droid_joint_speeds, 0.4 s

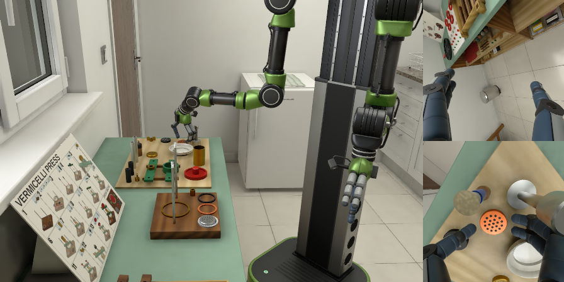R joints 56 -5 94 -23 -54 -145, 283 -586 31, 0 -2 -100, -11 99 -2, 56, tips 0 -37 135, 12 36 136, -12 36 136. L joints 20 -10 120 0 -104 0, 473 364 168, 67 24 -70, -66 -24 -71, 126, tips 0 75 145, 12 -74 147, -12 -74 147. Torso joints 728. Base. Camera 1292 731 683, -62 -69 -37, -74 67 1

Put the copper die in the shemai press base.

[-0.01, 0.01, -0.07, -0.02, 0.05, 0.04, 0.56, 0.000, 0.000, 0.000, 0.000, 0.000, 0.000, 0.000, 0.000, 0.000, 0.00, 0.00, 0.00, 0.00, 0.00, 0.00, 0.00, 0.000, 0.000, 0.000, 0.000, 0.000, 0.000, 0.000, 0.000, 0.000, 0.000, 0.000, 0.000, 0.000]
